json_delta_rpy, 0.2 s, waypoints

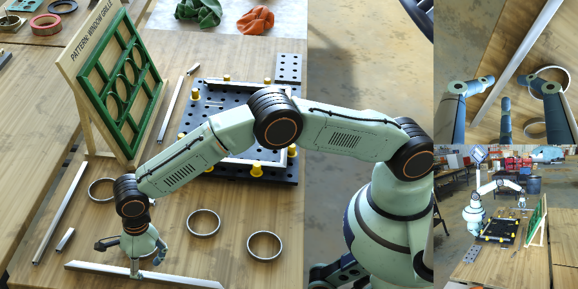R 581 250 53, 0 1 -100, -2 -100 -1, 46, tips 0 -31 146, 27 16 147, -27 16 147. Base. Camera 285 937 1098, 12 -74 -67, -99 -15 -1

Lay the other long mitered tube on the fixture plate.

{"arm": {"position": {"x": 1.2, "y": -1.3, "z": -9.0}, "thumb": {"thumb_x": 0.0, "thumb_y": 0.1, "thumb_z": 0.0}, "index": {"index_x": 0.6, "index_y": -0.3, "index_z": -0.1}, "middle": {"middle_x": 0.0, "middle_y": -0.1, "middle_z": 0.1}}}
